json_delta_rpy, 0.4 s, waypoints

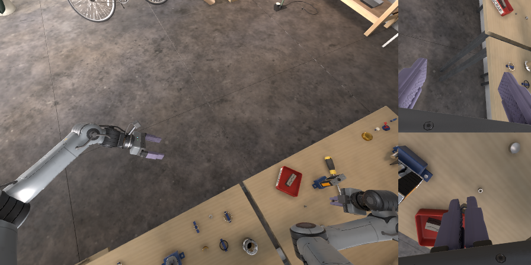R 202 -625 160, 0 0 -100, -97 24 0, 9. L 462 171 260, -3 -80 -59, -89 -24 38, 94. Base. Camera 219 -2 972, 40 -2 -92, -4 -100 0

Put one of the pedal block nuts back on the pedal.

{"right": {"position": {"x": 62.9, "y": -34.9, "z": 15.3}, "rotation": {"roll": 0.0, "pitch": -0.2, "yaw": 50.6}, "grip": 0.00}, "left": {"position": {"x": -0.1, "y": -0.2, "z": 0.0}}}
